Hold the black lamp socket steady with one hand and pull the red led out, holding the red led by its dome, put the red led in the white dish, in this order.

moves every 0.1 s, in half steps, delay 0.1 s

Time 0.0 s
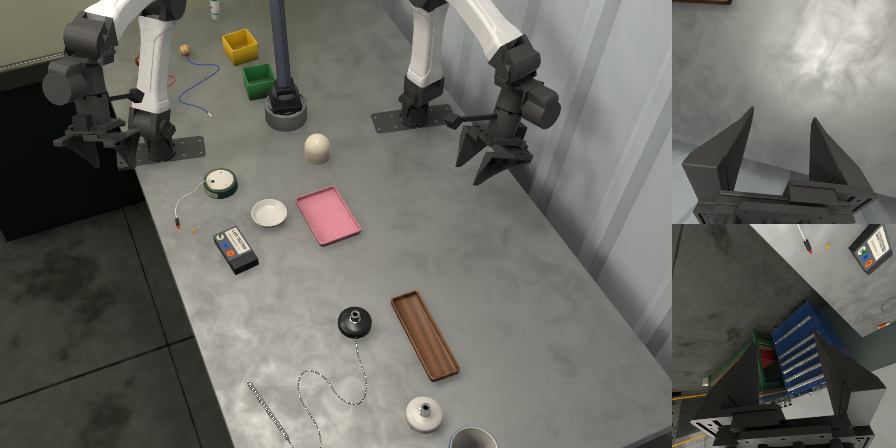C550 R397768507510590459595480478075 L571781519484592464462527588075

hold
R503502501498500501500 L486498496498506501500
R508506498496498502500 L466496487494514501500
R512510498495496503500 L437494475489524504500
R518516499493496504500 L410494465484532504500
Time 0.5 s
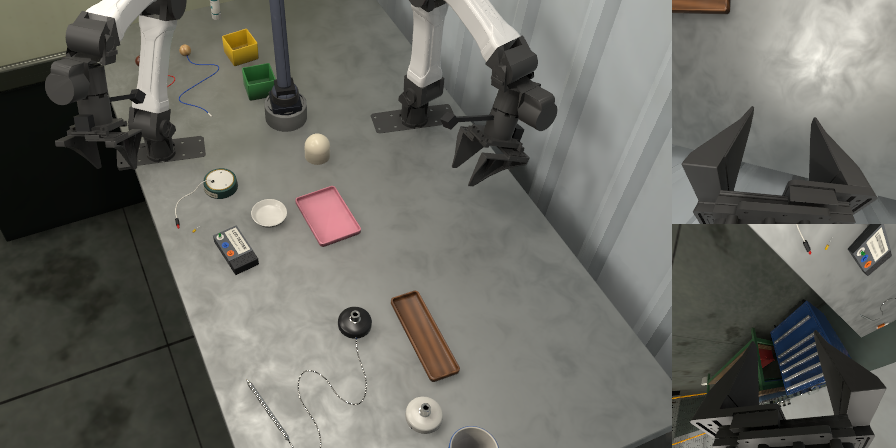C550 R398769506510590458596480479075 L567780518481591464466529590075

R523520501491496505500 L393498458482538505500
R523522501489494506500 L386500453481540506500
R525520500489494506500 L382502455481540506500
R525520500489494506500 L383502461481540506500
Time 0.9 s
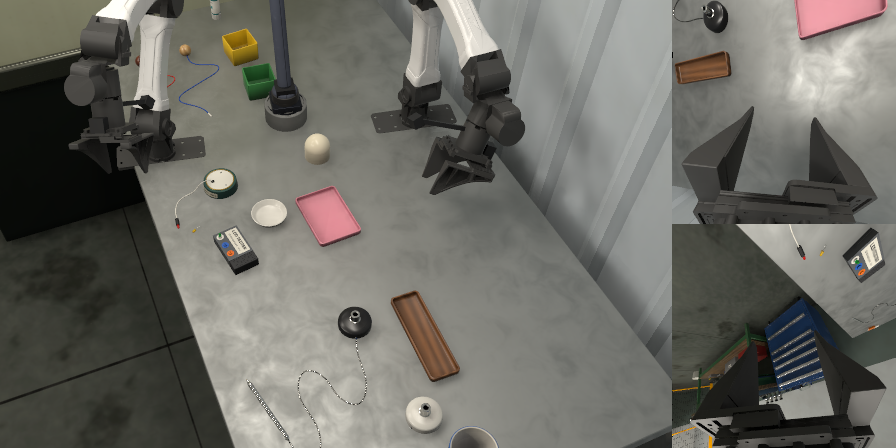C550 R402773507509588453597482484075 L547780510469586459487539591075

R524518498492496507500 L382500464483540507500
R524520498492496507500 L381498462483542507500
R522520499489496506500 L380494460481542508500
R521522500489496506500 L382492459481540506500
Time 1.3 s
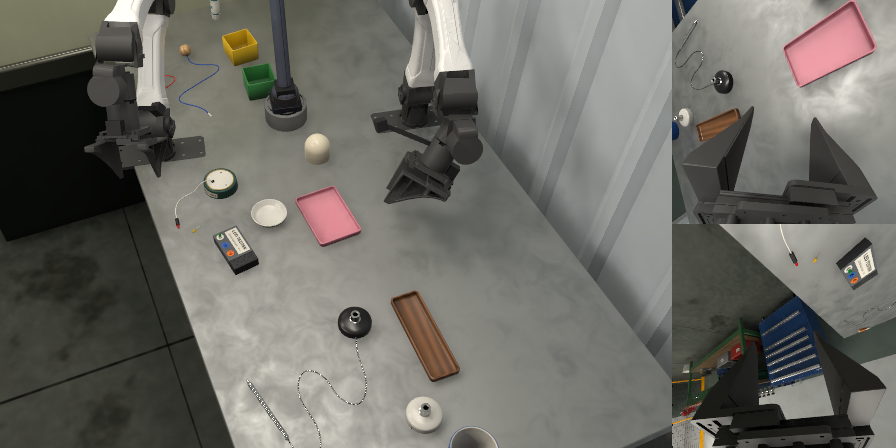C550 R407776507508585449598485489075 L526780503455580460510549587075

R521522500489496506500 L383496461481540506500
R520522498491496505490 L384500463481542506489
R520522498489496506500 L382502464481542506500
R519522497489496506482 L380502467481542506485
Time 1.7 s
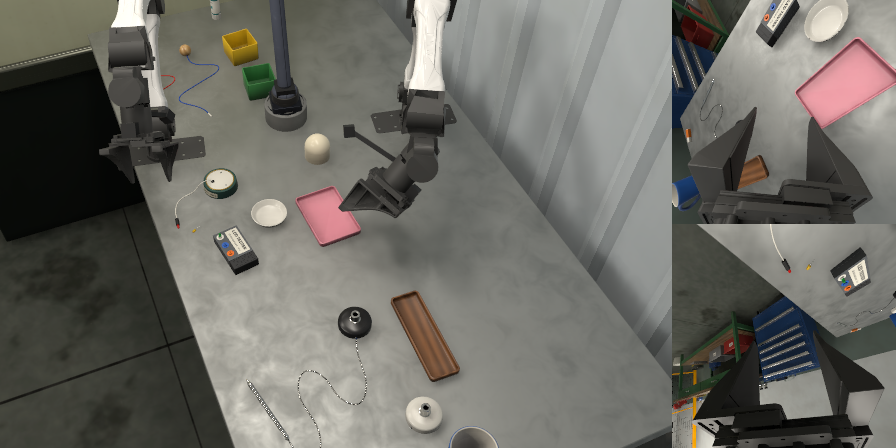C550 R411781507507582443599488495065 L501780495441573464531561573064

R517524498490496507500 L379500470482542505500
R517524498492494507490 L380498472482542505489
R516526500491494505500 L380498472481542506500
R516524500489496506489 L382504471481542508489
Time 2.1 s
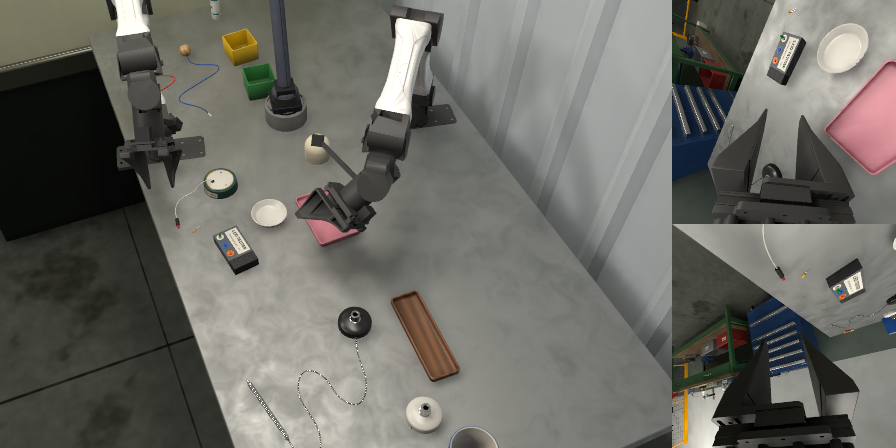C550 R415785506506579439600492500045 L482779489432567472544569558042

R516526500489496506500 L378508473483544507500
R513528500489496506490 L377512478482544505489
R512530500489496506500 L378518489482542505500
R509530500489496506500 L380526497484542504500
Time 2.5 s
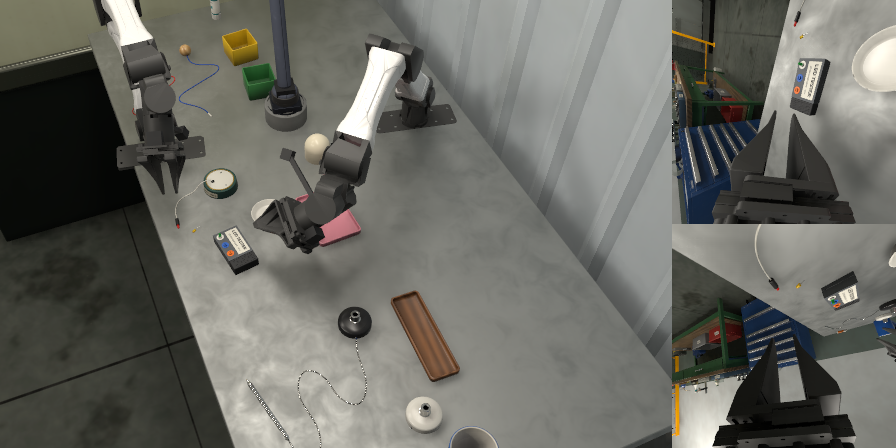C550 R417790507507575435600495504024 L460780484423562483554577535020

R506528499491496505500 L390532507486540503500
R502524499493496504500 L404534516486536503500
R500520500493498504500 L427534521490528503500
R499516498496498505500 L448530521493522504500
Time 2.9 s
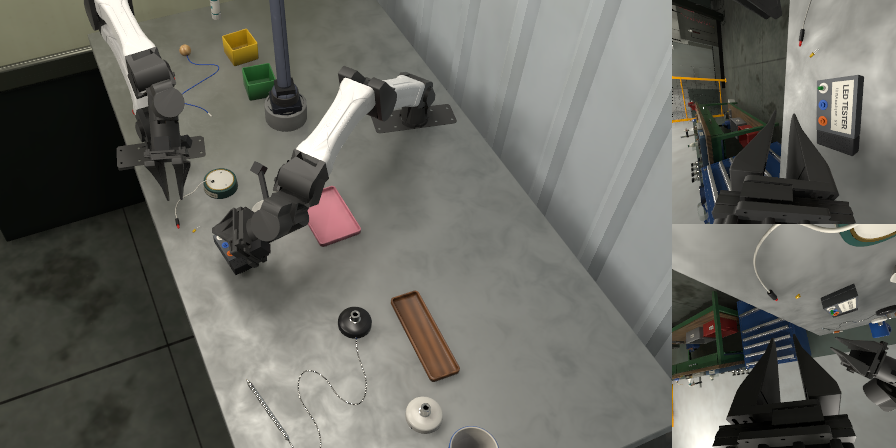C550 R419795506507572431600498508024 L440786485419558495557581513020

R499510498 L470522516498514501500
L485512510500508500500
R497502499
L500504504
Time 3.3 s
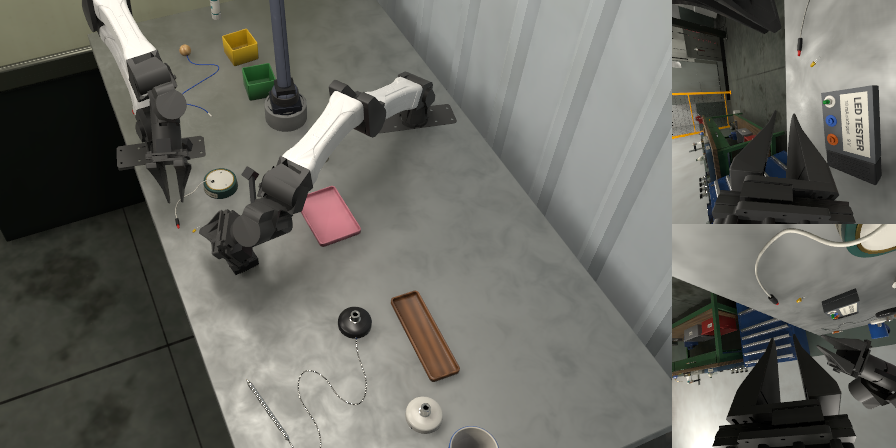C550 R419797507507571430600499509024 L434789487418557500557582507020

hold
hold
R497510495
R494526489504498503500
R496542489508496502500
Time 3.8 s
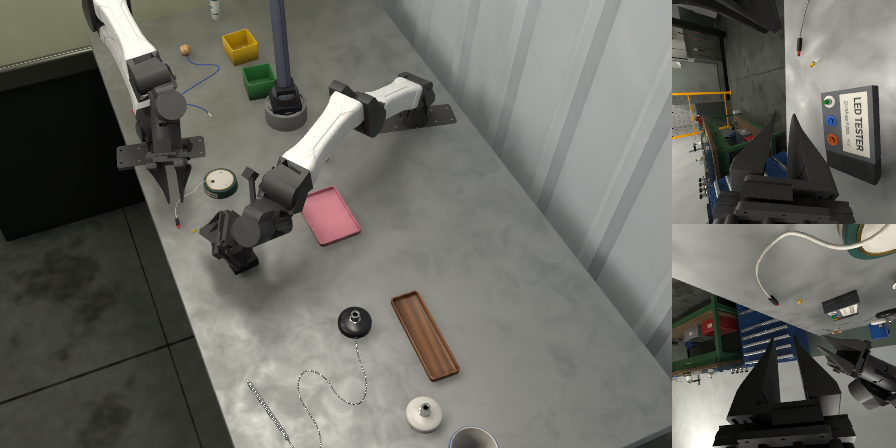C550 R419797506506572430600500508024 L434789487418557500557582507020

R497552490513494502500
R498552496513494502500
R500542500
R502526499504498500500
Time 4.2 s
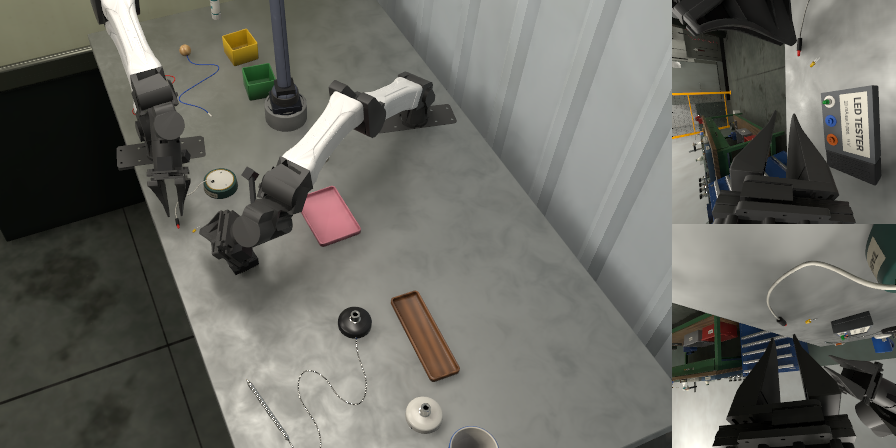C550 R418806505506576436599501511024 L434789487418557500557582507020

hold
R502506499
hold
hold
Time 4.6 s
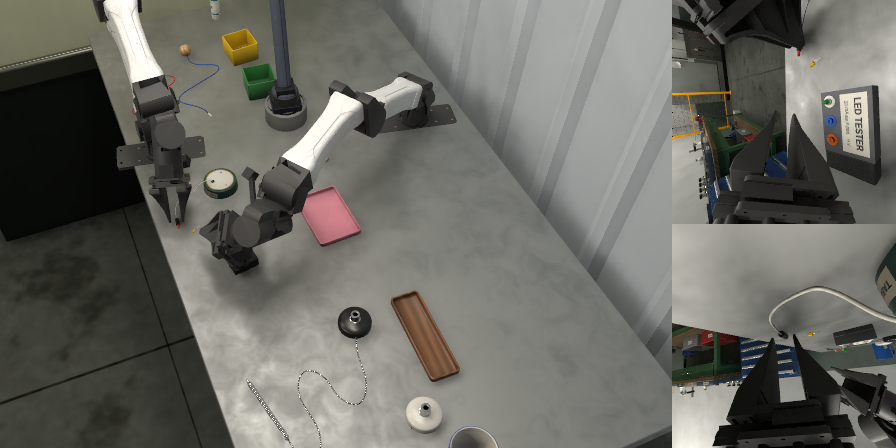C550 R418809505506578438599501511024 L434789487418557500557582507020

hold
R502502499
R503504501497500499500
R501506502
hold
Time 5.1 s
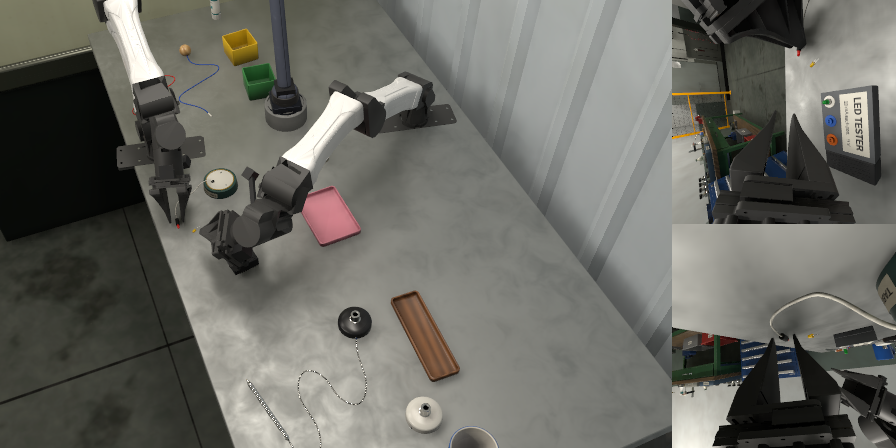C550 R418810505506578437599501511024 L434789487418557500557582507020

hold
R500502500500502500483
hold
hold
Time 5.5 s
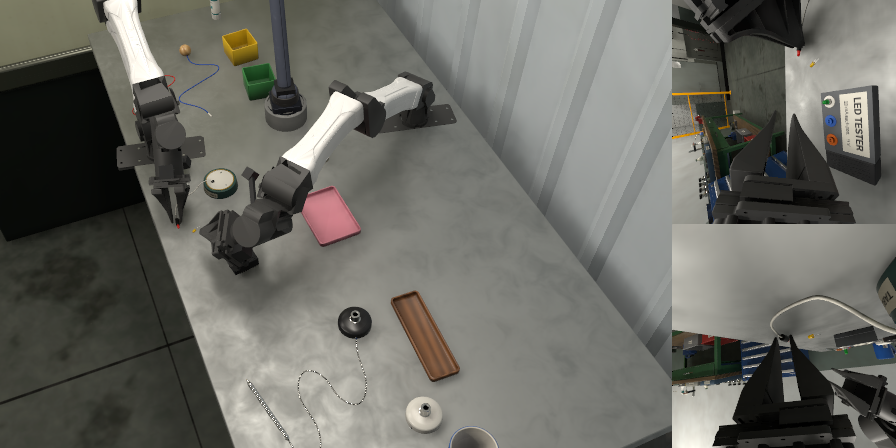C550 R418810505506577437599501511007 L434789487418557500557582507020

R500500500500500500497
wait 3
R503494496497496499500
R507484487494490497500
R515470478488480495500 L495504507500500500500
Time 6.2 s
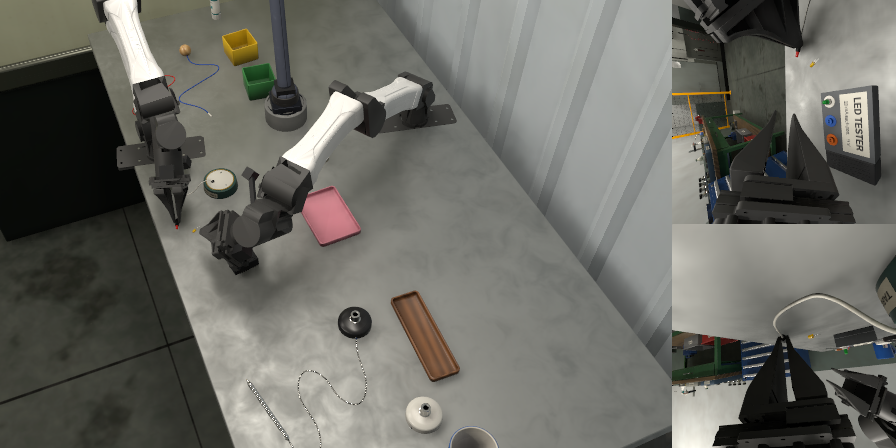C550 R418810505506577437599501511007 L434789487418557500557582507020

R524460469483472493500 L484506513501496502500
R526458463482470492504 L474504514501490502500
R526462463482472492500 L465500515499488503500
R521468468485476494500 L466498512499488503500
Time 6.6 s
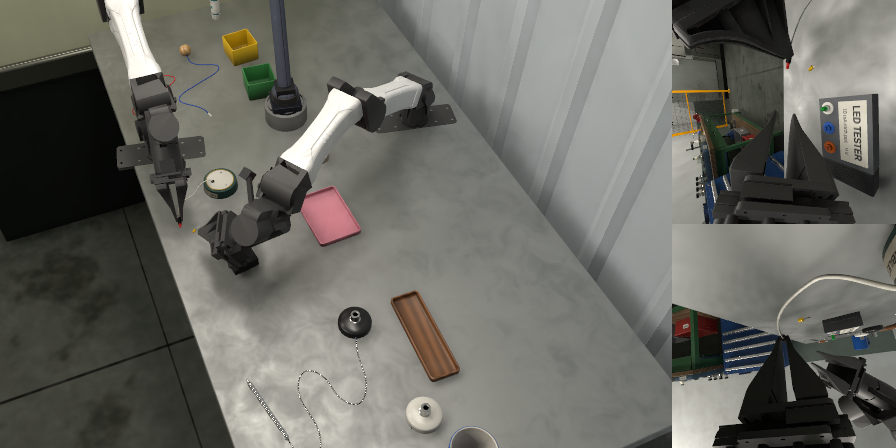C550 R421804501519571432597498525008 L432790489418557499557582509020

R515474474488482495500 L472500511499490503500
R510482481492488498500 L481498506
L490496503498496501500
L496494500
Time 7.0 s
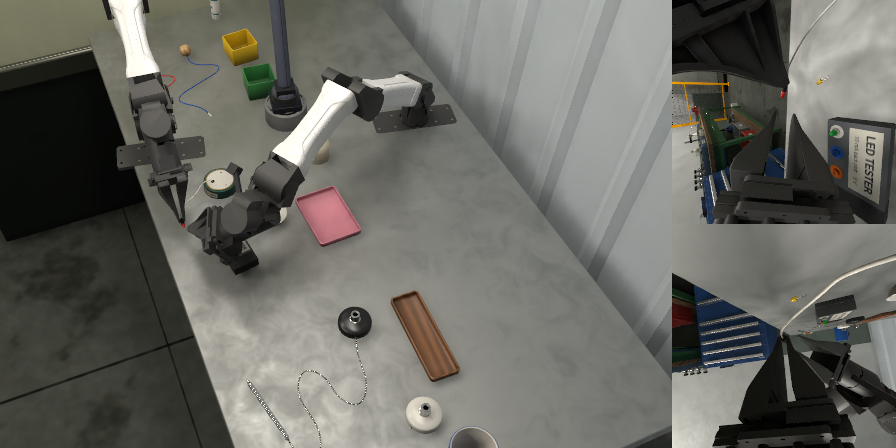C550 R424800496530566431593497537008 L427791491418556494555582512020

R502496495497498499500
hold
hold
hold
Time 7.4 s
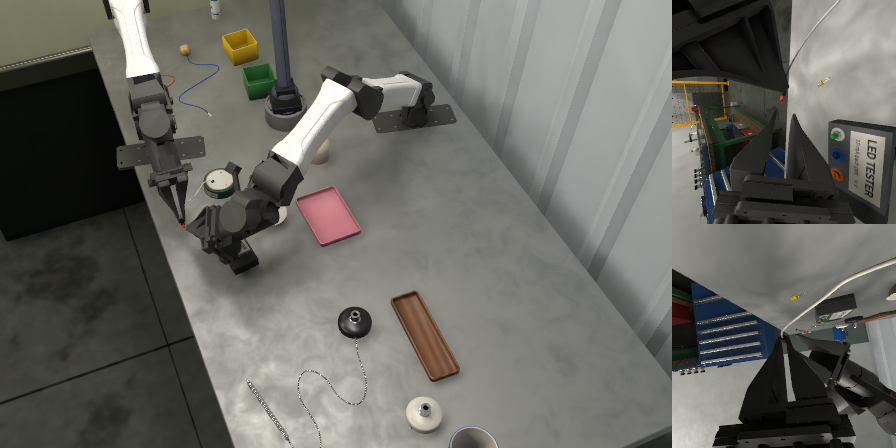C550 R424800496530566431593497537008 L427791491418557494556582513020

L491498500
L482500505
L476504506
L473508505
L477508503
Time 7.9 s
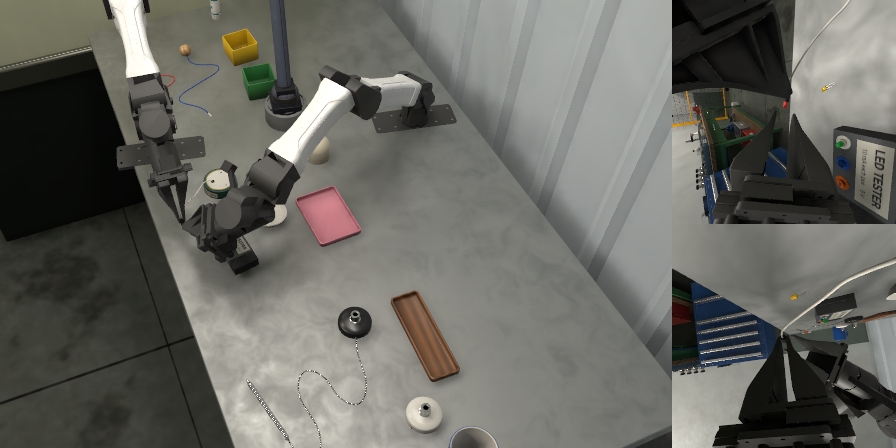C550 R424800496530566431593497537008 L423792493418556493555582512020

L483506502
hold
hold
hold
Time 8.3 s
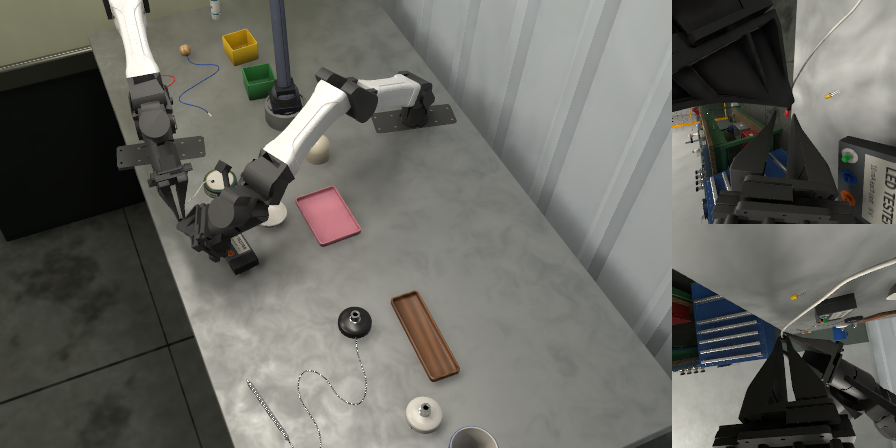C550 R424800496530566431593497537008 L421792493418556493555582512020

L497500499498500501500
L497498499498500501480
hold
hold
hold
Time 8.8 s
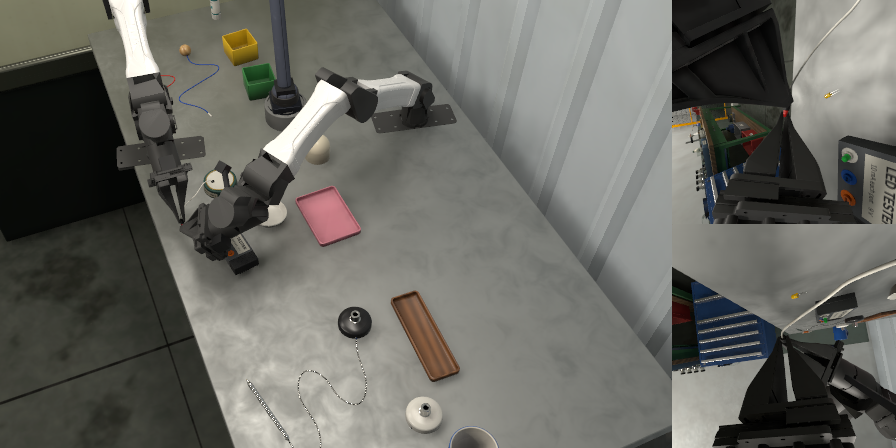C550 R424799496530565430593498537008 L421792493418556493555582512003

R503498501 L499498498
R499506507503498501500 L500496491496496502500
R497514515508498502500 L499494482494494501500
R496522525513498502500 L500494475491492500500
R493526533518500504500 L501490468488490502500
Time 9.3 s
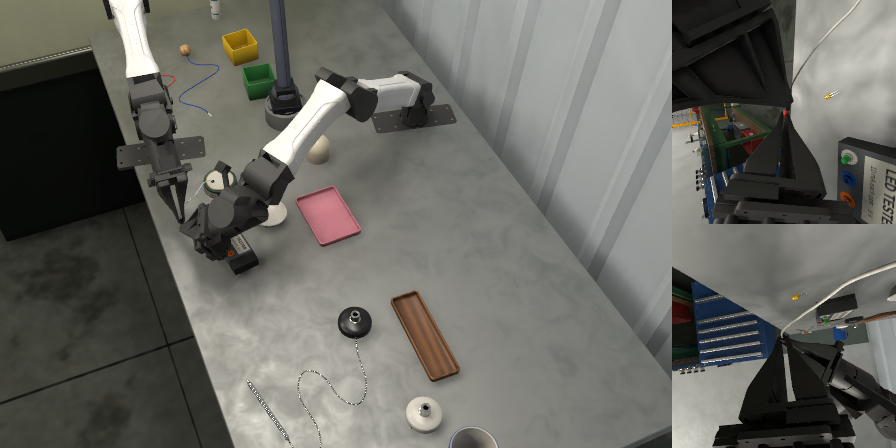C550 R424800496530566431593498538008 L421792493418557492555582512003

R491532539521500505500 L503488460486488503500
R491534541523500505500 L504486452484486504500
R491534541 L506482444483486502500
R490534544523500505500 L508478434480484502500
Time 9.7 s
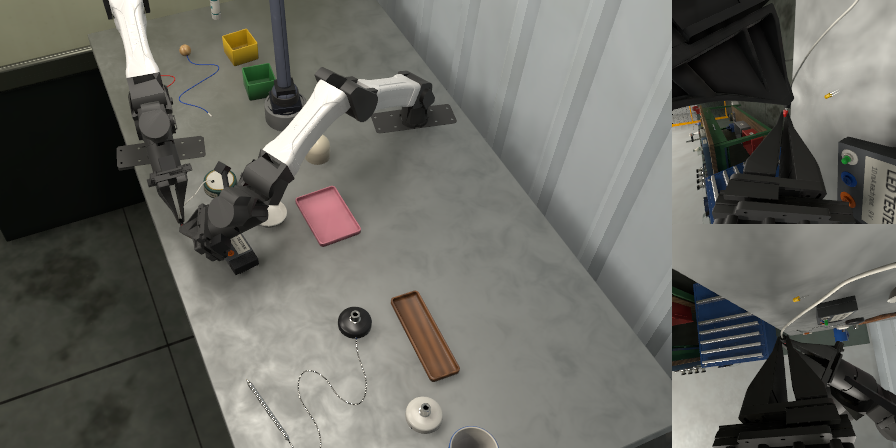C550 R424800497529567431593498537008 L422793491418557489556582512003

R491536546 L506476435480484504500
L502484458
L500494479492494502500
hold
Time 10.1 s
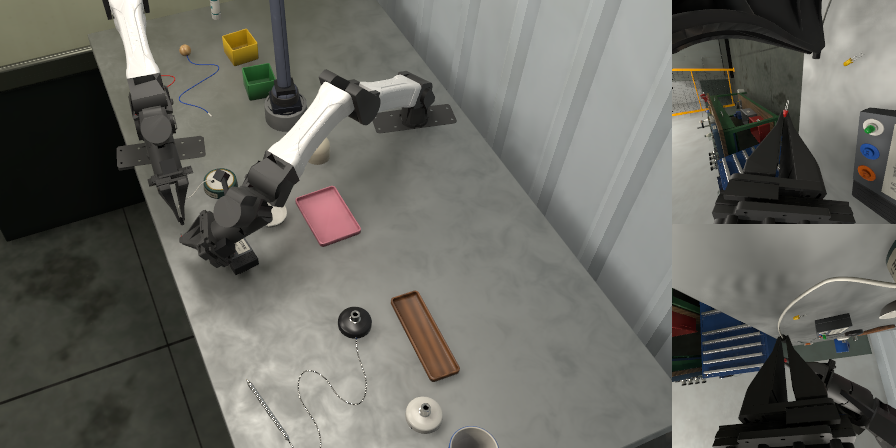C550 R422804501527573437593497537008 L423789483418554480554584509003

hold
hold
R498506508504502500500 L520492507502494499500
R495506512505506502500 L542488523504486498500
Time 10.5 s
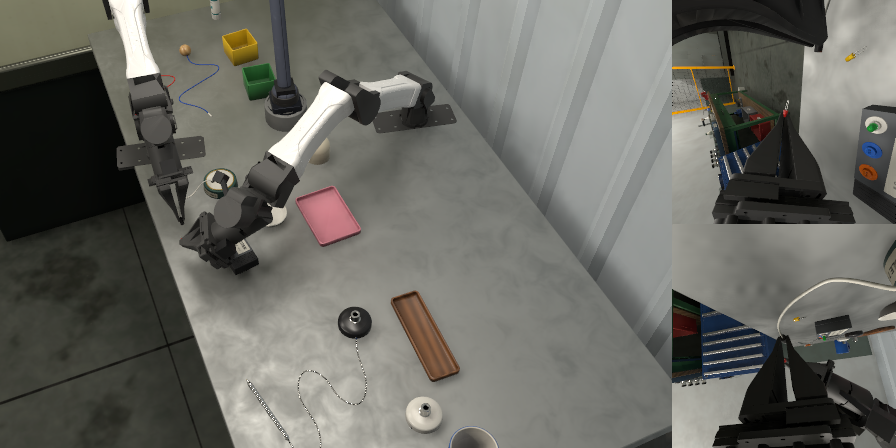C550 R422804502527573438593497537008 L423790482419554478554584508003

R492506511505512502500 L566482542506480494500
R488508511506516503500 L584482554508474493500
R488510511506516503500 L592486564510472493500
R487510514506518503500 L595494569510472493500
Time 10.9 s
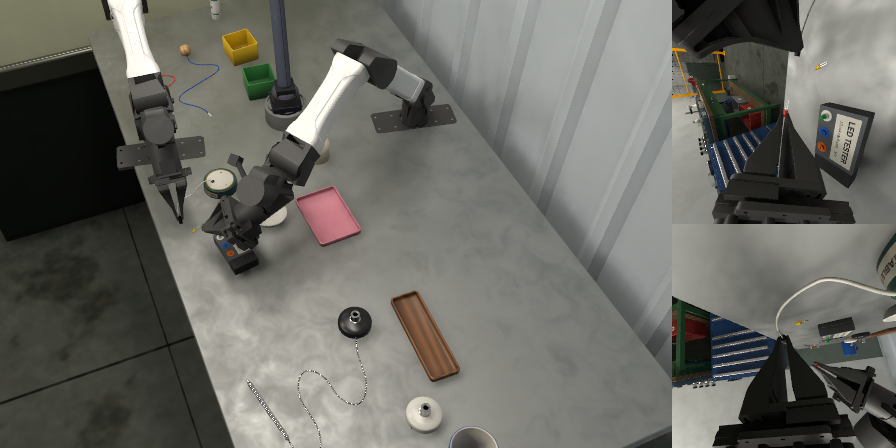C550 R421806503521576438596498529008 L438787492425560470555580522003

R487512514505518504500 L597508570510472493500
R487514514505518504500 L596522568510472493500
R491514512505516504500 L587532560510474493500
R493512508506514503500 L571534548508478493500
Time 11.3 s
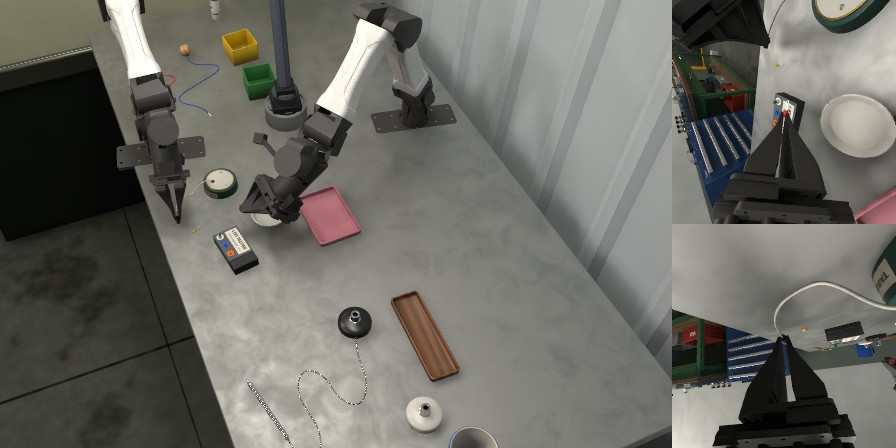C550 R419808505513578438598499519008 L456791505435566462555575536003

R495512507506512503500 L552532533504482495500
R497508504504508503500 L536528519504486498500
R498504501 L520516507
hold
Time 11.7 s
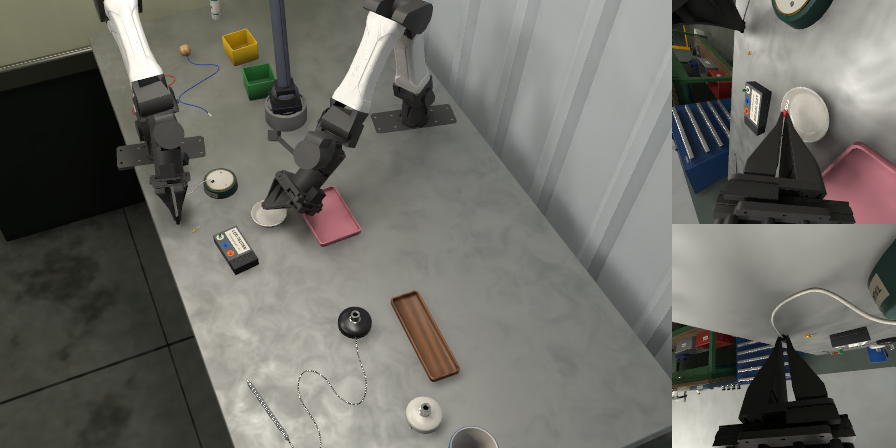C550 R418809506509579440599500514008 L463796510440569459553573543003

hold
hold
R497502499497504499500 L500514496
R496502497496504500500 L500530496498500501500
R495502496496504500500 L500536496
